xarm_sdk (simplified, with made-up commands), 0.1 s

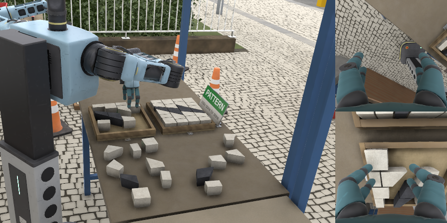R 435 -7 920, 1 0 -100, -57 -82 -1, 76, tips 19 -46 131, 19 45 131, -19 45 131, -19 -45 131. L 352 406 1089, 0 -1 -100, 0 -100 1, 112, tips 19 66 131, 19 -66 131, -19 -66 131, -19 66 131. Base. Camera -761 -1058 1646, 74 52 -44, 60 -80 7
right.set_servo_cartesian([434.8, -6.9, 920.3, -179.6, -0.2, -35.0])
right.set_gripper_position(575)
right.move_thumb(18.8, -46.4, 130.7)
right.move_index(18.6, 45.4, 131.0)
right.move_middle(-18.6, 45.0, 131.0)
right.move_ring(-18.6, -45.1, 131.0)
left.set_servo_cartesian([352.4, 405.5, 1089.4, 179.7, 0.0, 0.0])
left.set_gripper_position(850)
left.move_thumb(18.6, 66.1, 131.0)
left.move_index(18.6, -66.1, 131.0)
left.move_middle(-18.6, -66.1, 131.0)
left.move_ring(-18.6, 66.1, 131.0)
base.move(0.0, 0.0, 0.0)

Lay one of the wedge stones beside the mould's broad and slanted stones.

right.set_servo_cartesian([430.9, -87.3, 919.8, -180.0, 0.2, -36.5])
right.set_gripper_position(593)
right.move_thumb(18.7, -46.7, 130.4)
right.move_index(18.6, 47.2, 130.6)
right.move_middle(-18.6, 46.8, 130.8)
right.move_ring(-18.6, -46.9, 130.8)
left.set_servo_cartesian([352.3, 404.6, 1089.9, 179.8, -0.1, 0.0])
base.move(0.1, -0.1, 0.0)
